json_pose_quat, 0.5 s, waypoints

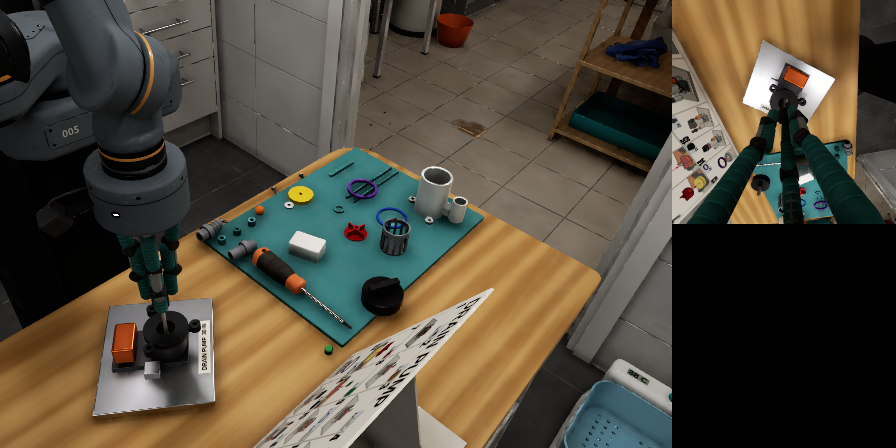R 435 -78 131, 0 0 -100, -86 -50 0, 19. Base. Camera 883 -309 672, -47 60 -65, 74 67 8
{"arm": {"position": [0.435, -0.078, 0.131], "rotation": [0.000, -0.867, 0.498, 0.001], "gripper": 0.019}, "base": [0.000, 0.000, 0.000]}

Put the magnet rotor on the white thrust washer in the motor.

{"arm": {"position": [0.435, -0.079, 0.118], "rotation": [0.004, -0.867, 0.498, -0.001], "gripper": 0.014}}
